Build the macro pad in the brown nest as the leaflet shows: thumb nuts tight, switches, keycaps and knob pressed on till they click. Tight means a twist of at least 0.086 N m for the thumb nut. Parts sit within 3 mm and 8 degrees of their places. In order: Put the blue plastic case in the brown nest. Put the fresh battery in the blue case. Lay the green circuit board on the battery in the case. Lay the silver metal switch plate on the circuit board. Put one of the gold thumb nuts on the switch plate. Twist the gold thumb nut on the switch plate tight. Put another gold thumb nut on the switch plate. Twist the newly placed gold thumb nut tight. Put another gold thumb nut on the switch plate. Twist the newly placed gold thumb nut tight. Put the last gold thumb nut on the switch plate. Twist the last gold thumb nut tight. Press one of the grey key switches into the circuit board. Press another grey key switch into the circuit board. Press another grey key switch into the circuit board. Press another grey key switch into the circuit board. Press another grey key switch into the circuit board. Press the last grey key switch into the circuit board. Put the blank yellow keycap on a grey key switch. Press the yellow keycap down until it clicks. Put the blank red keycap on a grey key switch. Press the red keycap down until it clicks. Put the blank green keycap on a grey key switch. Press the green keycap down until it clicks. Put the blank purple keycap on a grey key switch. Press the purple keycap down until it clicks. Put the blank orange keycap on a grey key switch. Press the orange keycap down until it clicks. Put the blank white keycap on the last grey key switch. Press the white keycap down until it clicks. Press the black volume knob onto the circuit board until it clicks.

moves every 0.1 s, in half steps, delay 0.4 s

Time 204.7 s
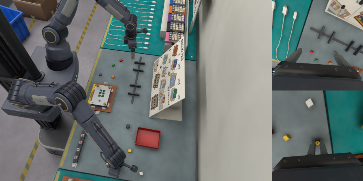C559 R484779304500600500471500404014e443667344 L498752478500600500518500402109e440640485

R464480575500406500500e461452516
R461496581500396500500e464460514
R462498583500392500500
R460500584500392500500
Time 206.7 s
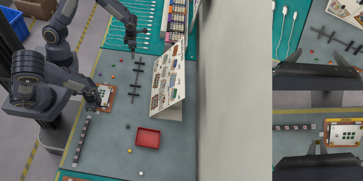C559 R448761381500600499498501600014e415636354 L498752479500600500518500402109e440640485

R493516513500484500500
R498510501
hold
hold
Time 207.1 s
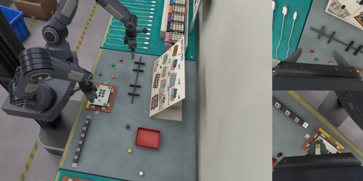C559 R442764395500600500439500580014e420638359 L498752479500600500518500402109e440640485

hold
hold
hold
R499500498
hold
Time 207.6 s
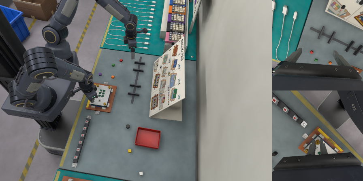C559 R441766395500600500437500578014e423639361 L498752479500600500518500402109e440640485

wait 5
R500514504
R502528508
R503526505e522512525
R500516500e513508516
R497508499e505504506
Re503502501
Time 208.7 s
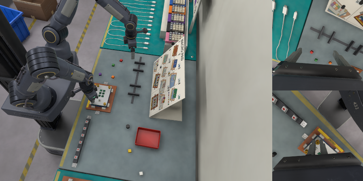C559 R442768396500600499437500578014e424640361 L498752479500600500518500402109e440640485

hold
R497500499
R497500499500508500500
R497500499500550500500
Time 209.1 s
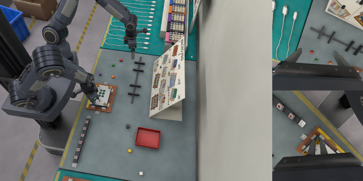C559 R442771396500600500437500578014e427642365 L498752479500600500518500402109e440640485

R497500499500594500500
R497500499500614500500e487488545
R497500499500616500500
R497500499500620500500
R497500499500618500500
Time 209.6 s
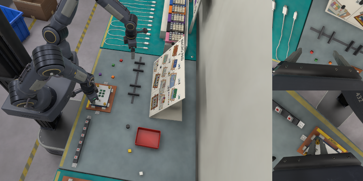C559 R442771396500600500450500587014e427642366 L498752479500600500518500402109e440640485

R497500499500620500500
R497500499500618500500e488496547
R498500501500616500500
R498500501500616500500
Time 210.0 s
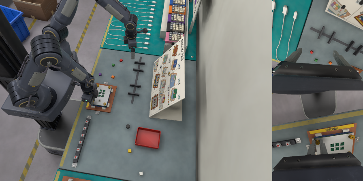C559 R442771396500600500535500594014e424639375 L498752479500600500518500402109e440640485

R498500501500616500500
R498500501500618500500
R498500501500616500500
R498500501500618500500
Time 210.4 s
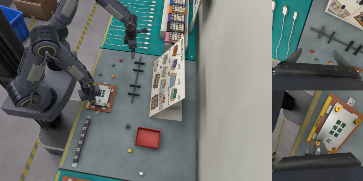C559 R442771396500600500595500530014e421638385 L498752479500600500518500402109e440640485

R498500501500620500500
R498500501500618500500e483510549
R500500500500616500500
R500500500500616500500
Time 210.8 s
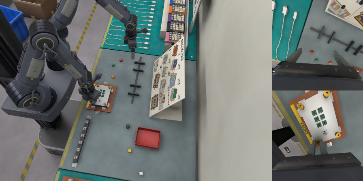C559 R442771396500600500584500445014e418638392 L498752479500600500518500402109e440640485

R497500499500620500500
R497500499500618500500
R497500499500618500500
R497500499500616500500e480528562
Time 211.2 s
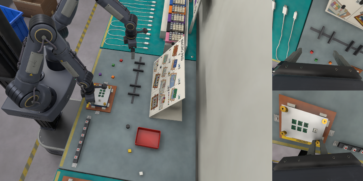C559 R442771396500600500510500400014e414640402 L498752479500600500518500402109e440640485

R497500499500620500500
R497500499498618501500
R499500498498616501500
R499500498500618500500
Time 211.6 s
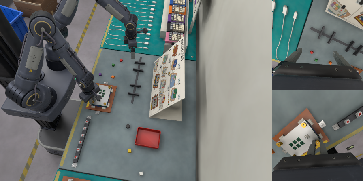C559 R442771396500600500428500430014e410643412 L498752479500600500518500402109e440640485

R497500499499618498500e483536545
R497500499499612498510
R497500499500570500507
R497500499500526500500
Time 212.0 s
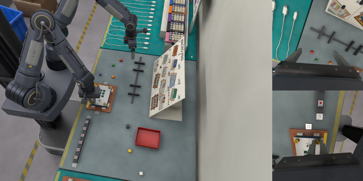C559 R442771396500600500401500513014e406650425 L498752479500600500518500402109e440640485

hold
hold
hold
hold
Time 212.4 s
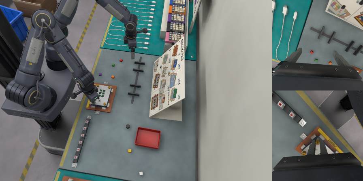C559 R442771396500600500436500576014e403655432 L498752479500600500518500402109e440640485

hold
R499500498500450500500e507490487
R499500498500400500500
R499498498502384499500e516470460
R496498497500382500500
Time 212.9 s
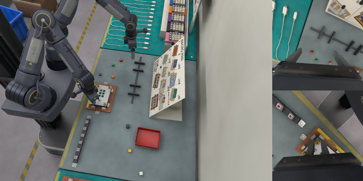C559 R442772396500600500437500578021e403655432 L498752479500600500518500402109e440640485

R496500497500382500500
R497498499500380500500
R499498498500382500500
R499500498500382500500e521480453
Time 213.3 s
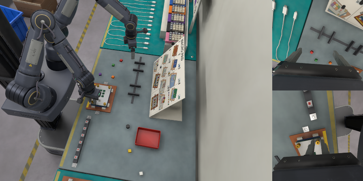C559 R442772396500600500402500519021e405651427 L498752479500600500518500402109e440640485

R499500498500382500500
R497498499500380500500
R497498499500382500500
R497500499500382500500
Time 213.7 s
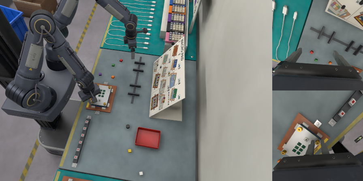C559 R442772396500600500424500435021e409644415 L498752479500600500518500402109e440640485

R499500498500382500500
R499498498500382500500
R497498499500382500500
R497498499500380500500e513498469
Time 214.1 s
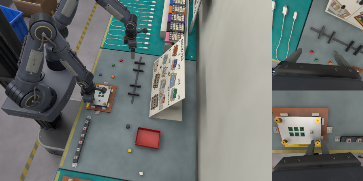C559 R442772396500600500504500400021e414640404 L498752479500600500518500402109e440640485

R497500499500380500500
R497500499500380500500
R499498498500384500500
R499498498500382500500
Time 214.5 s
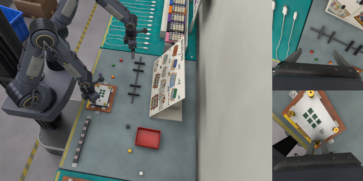C559 R442772396500600500580500440021e417639394 L498752479500600500518500402109e440640485

R497500499499382498500
R497500499499384498500
R497498499500384500500e514506461
R499498498501382502500
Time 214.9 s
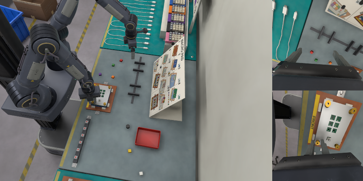C559 R442772396500600500596500527021e420638386 L498752479500600500518500402109e440640485

R500500500500382500500
R500500500500384500500e514510461
R497498499500382500500
R497498499502392499479
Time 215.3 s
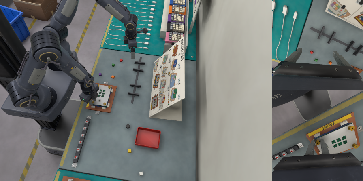C559 R442772396500600500539500592021e423639378 L498752479500600500518500402109e440640485

R497500499502434499500
R497500499500478500500
hold
R497500499500500500500
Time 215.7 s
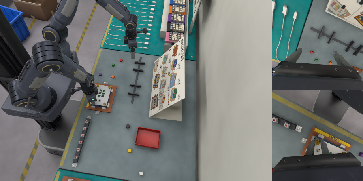C559 R442772396500600500453500588021e426641369 L498752479500600500518500402109e440640485

hold
hold
R497500499500550500500e496494522
R497500499500600500500
R497500499500618500500
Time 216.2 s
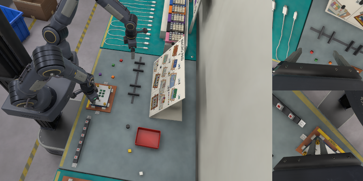C559 R442772396500600500437500577014e427642365 L498752479500600500518500402109e440640485

R497500499500620500500
R497500499500618500500e486492548
R498500501500616500500
R498500501500616500500
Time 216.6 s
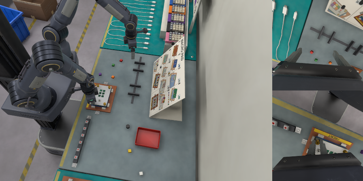C559 R442772396500600500480500598014e426641369 L498752479500600500518500402109e440640485

R498500501500620500500
R497500499500620500500
R497500499500618500500
R497500499500618500500e487500545
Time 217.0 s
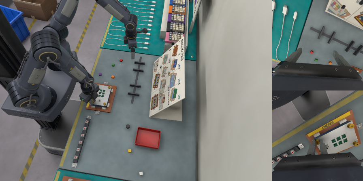C559 R442772396500600500563500577014e423639379 L498752479500600500518500402109e440640485

R498500501500620500500
R498500501500616500500
R498500501500616500500
R498500501500620500500
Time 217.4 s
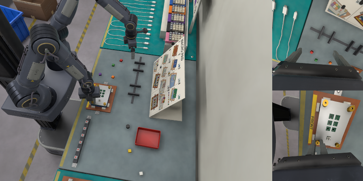C559 R442772396500600500600500498014e420638386 L498752479500600500518500402109e440640485

R497500499500616500500
R499500498500616500500
R499500498500620500500e482514552
R497500499500618500500
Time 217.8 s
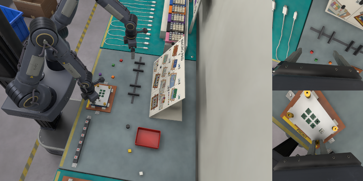C559 R442772396500600500560500420014e417639396 L498752479500600500518500402109e440640485

R497500499500618500500
R499500498500616500500
R497500499500616500500e479526560
R497500499499620498500
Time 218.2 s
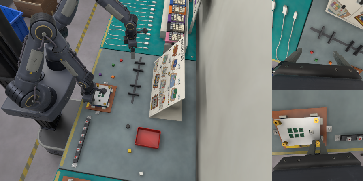C559 R442772396500600500475500403014e414641405 L498752479500600500518500402109e440640485

R497500499499620498500
R497500499500616500500
R497500499500618500500e483536549
R497500499500618500500
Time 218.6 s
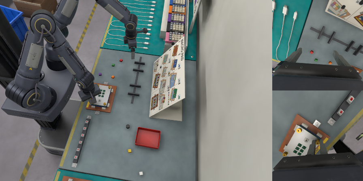C559 R442772396500600500409500459014e409645417 L498752479500600500518500402109e440640485

R497500499500608500510
R497500499500568500507e491522522
hold
R497500499500504500500
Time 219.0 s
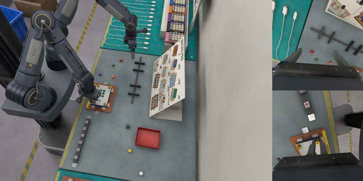C559 R442772396500600500411500546014e405652428 L498752479500600500518500402109e440640485

hold
hold
hold
hold
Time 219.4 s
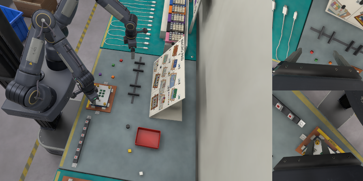C559 R442772396500600500437500578024e403656433 L498752479500600500518500402109e440640485

hold
R499498498500450500500
R499498498500400500500e513474469
R499500498500380500500
R497500499500380500500
R497498499500380500500e520470456
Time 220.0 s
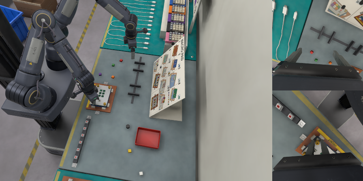C559 R442772396500600500434500575021e403656433 L498752479500600500518500402109e440640485

R496498497500382500500
R497500499500382500500
R499500498500384500500e520478451
R499498498500382500500
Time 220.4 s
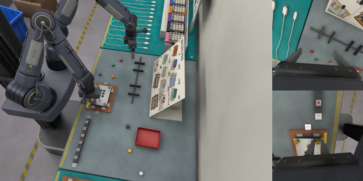C559 R442772396500600500400500507021e406650424 L498752479500600500518500402109e440640485

R497498499500382500500
R497498499500380500500
R499500498500382500500
R499500498500384500500
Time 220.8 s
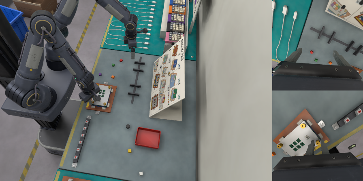C559 R442772396500600500440500420021e411644414 L498752479500600500518500402109e440640485

R499498498500384500500
R497498499500380500500e512496467
R497500499500382500500
R497500499498382501500
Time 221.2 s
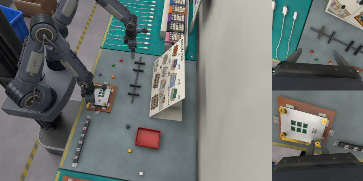C559 R442772396500600500516500401021e415640402 L498752479500600500518500402109e440640485

R499498498500384500500
R497498499500382500500
R497500499500384500500
R497500499500382500500
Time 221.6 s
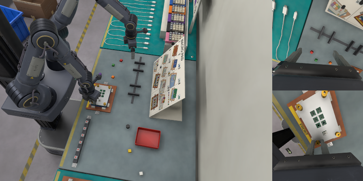C559 R442772396500600500592500461021e418639393 L498752479500600500518500402109e440640485

R499498498500382500500
R497498499500382500500e511504465
R497500499502380499500
R497500499500382500500
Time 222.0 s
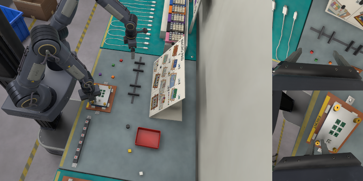C559 R442772396500600500588500547021e421639385 L498752479500600500518500402109e440640485

R499498498500382500500
R499498498500382500500e516512456
R497500499502392499479
R498500501500432500500
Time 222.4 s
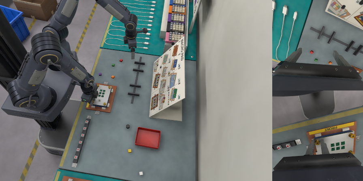C559 R442772396500600500519500598021e424640377 L498752479500600500518500402109e440640485

R500500500500476500500
hold
R497498499
hold
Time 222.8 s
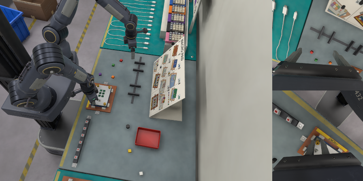C559 R442772396500600500440500580021e427642367 L498752479500600500518500402109e440640485

hold
hold
R497500499500548500500
R497500499500596500500e488488538
R497498499500616500500
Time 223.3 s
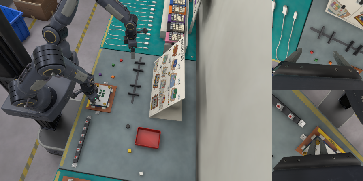C559 R442772396500600500437500578014e427642366 L498752479500600500518500402109e440640485

R497498499500616500500
R497498499500616500500
R496498500500616500500
R496498500500616500500e486494548
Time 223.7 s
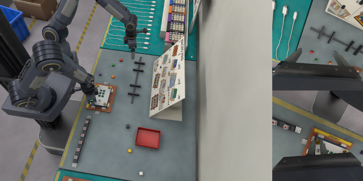C559 R442772396500600500478500598014e426641370 L498752479500600500518500402109e440640485

R497500499500616500500
R498500501500614500500
R498498501500616500500
R498498501500616500500
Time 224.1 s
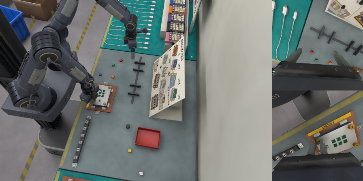C559 R442772396500600500561500579014e423639378 L498752479500600500518500402109e440640485

R498500501500612500500
R498500501500614500500
R498498501500616500500
R498498501500614500500e484506544
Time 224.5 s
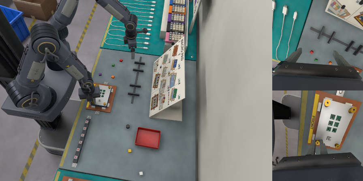C559 R442772396500600500599500514014e420638387 L498752479500600500518500402109e440640485

R498500501500614500500
R498500501500616500500
R500498500500614500500
R500498500499614498500
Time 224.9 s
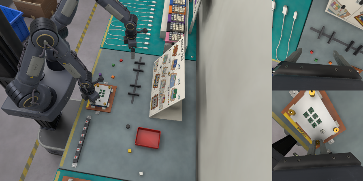C559 R442772396500600500567500426014e418639395 L498752479500600500518500402109e440640485

R497500499499616498500e480518553
R497500499502614499500
R497498499500614500500e479524556
R497498499500614500500
